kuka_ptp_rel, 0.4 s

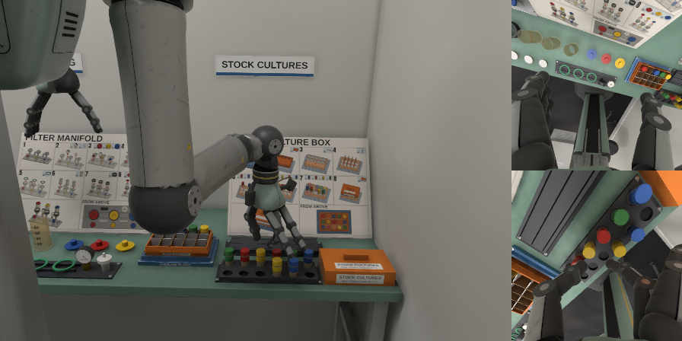R joints -14 -2 28 109 43 -98 76, 291 -446 95, 0 1 -100, -84 -55 0, 26, tips 0 -23 145, 23 101 130, 0 21 147, -23 103 129. L joints 100 12 -106 98 -75 7 -94, 485 13 334, 0 0 -100, 0 -100 0, 126, tips 0 76 145, 23 -74 147, 0 -74 147, -23 -74 147. Torso joints 931. Base. Camera -487 -269 529, 93 -18 -32, -19 -98 1

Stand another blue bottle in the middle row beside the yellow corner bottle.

R: PTP_REL {A1 4.29, A2 -2.01, A3 14.18, A4 -4.14, A5 -2.17, A6 1.38, A7 -12.01}
R: GRIP(25.6)
L: PTP_REL {A1 0.00, A2 0.06, A3 0.00, A4 0.03, A5 0.01, A6 0.00, A7 -0.03}
